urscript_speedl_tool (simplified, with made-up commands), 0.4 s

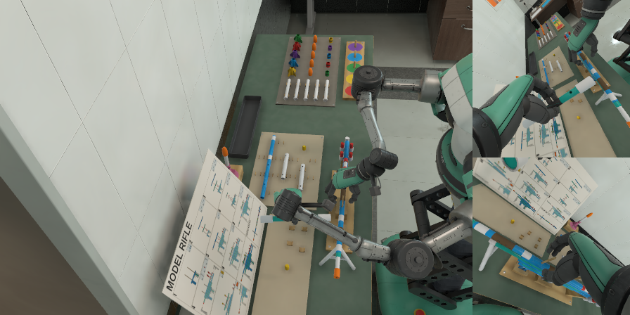R 200 1221 891, 0 100 0, -98 0 22, 36, tips 15 21 124, 24 72 125, 6 73 125, -10 41 66, -22 40 59. L 39 1112 765, 0 100 -1, -8 -1 -100, 11, tips 15 -31 124, 23 -58 125, 6 -57 126, -9 -40 61, -20 -38 57. Base. Camera 2188, -9 74 67, 99 12 0

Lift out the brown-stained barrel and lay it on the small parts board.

right: speedl(in_tool([0.001, 0.001, 0.015, 0.00, 0.00, 0.00]), a=5)
right: rq_move(159)
right: set_thumb([0.000, 0.000, 0.000])
right: set_index([0.000, 0.000, 0.000])
right: set_middle([0.000, 0.000, 0.000])
right: set_ring([0.000, 0.000, 0.000])
right: set_little([0.000, 0.000, 0.000])
left: speedl(in_tool([0.000, 0.000, 0.000, 0.00, 0.00, 0.00]), a=5)
left: rq_move(255)
left: set_thumb([0.000, 0.000, 0.000])
left: set_index([0.000, 0.000, 0.000])
left: set_middle([0.000, 0.000, 0.000])
left: set_ring([0.000, 0.000, 0.000])
left: set_little([0.000, 0.000, 0.000])
set_base([0.000, 0.000, 0.000])
